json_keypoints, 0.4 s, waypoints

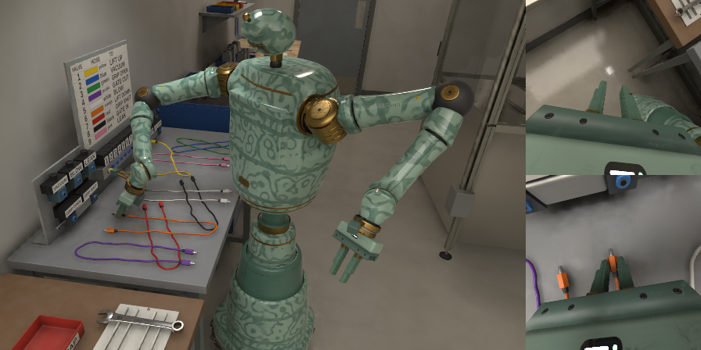R 485 -281 16, 37 -34 -86, -67 -74 1, 16. L 190 480 153, 50 0 -87, -1 -100 0, 25. Base. Camera 822 941 827, -55 -69 -47, -80 60 5
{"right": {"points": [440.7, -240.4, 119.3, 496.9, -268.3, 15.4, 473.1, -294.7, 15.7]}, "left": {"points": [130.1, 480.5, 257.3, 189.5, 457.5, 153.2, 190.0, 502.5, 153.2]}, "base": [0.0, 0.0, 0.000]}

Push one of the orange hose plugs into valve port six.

{"right": {"points": [433.0, -235.5, 157.4, 482.1, -267.6, 52.3, 468.8, -282.5, 52.5]}, "left": {"points": [130.0, 480.5, 257.4, 189.5, 457.4, 153.3, 190.0, 502.4, 153.3]}, "base": [0.1, -0.1, 0.000]}
